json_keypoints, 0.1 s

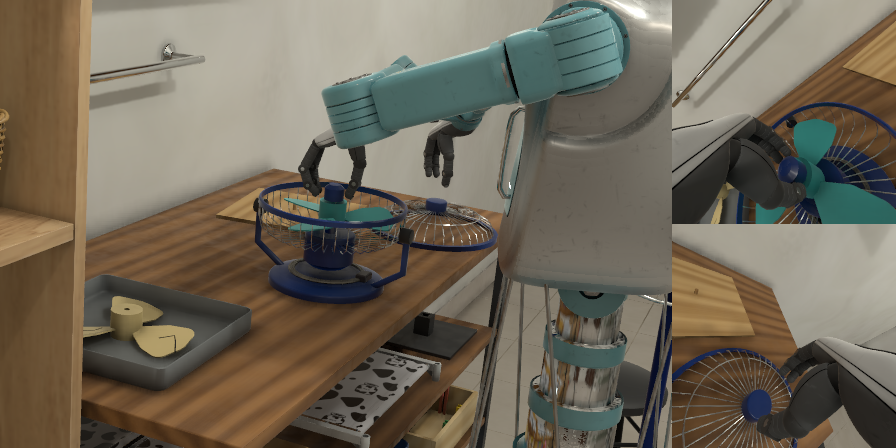R 356 -487 119, 0 0 -100, 57 -82 0, 60, tips 15 9 124, 21 84 125, 4 84 125. L 449 -61 170, 0 0 -100, -100 -10 0, 40, tips 15 -19 124, 21 -74 126, 4 -75 125. Base. Camera -67 1688 642, 27 -92 -28, -95 -30 9
{"right": {"points": [356.3, -486.7, 239.2, 333.4, -454.4, 119.1, 378.5, -520.1, 119.3], "thumb": [15.2, 9.4, 124.2], "index": [21.0, 84.1, 125.2], "middle": [3.9, 84.1, 125.1]}, "left": {"points": [448.6, -60.9, 290.0, 418.8, -64.4, 170.0, 478.6, -58.5, 170.1], "thumb": [14.9, -19.4, 124.2], "index": [20.8, -74.3, 125.6], "middle": [3.9, -74.6, 124.9]}, "base": [0.0, 0.0, 0.000]}

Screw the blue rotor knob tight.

{"right": {"points": [356.3, -486.9, 239.4, 333.5, -454.4, 119.3, 378.7, -520.3, 119.5], "thumb": [15.3, 8.7, 124.2], "index": [21.0, 84.3, 125.2], "middle": [4.0, 83.9, 125.0]}, "left": {"points": [447.7, -61.4, 289.0, 422.3, -78.4, 169.1, 472.1, -44.0, 169.0], "thumb": [15.0, -19.2, 124.2]}}
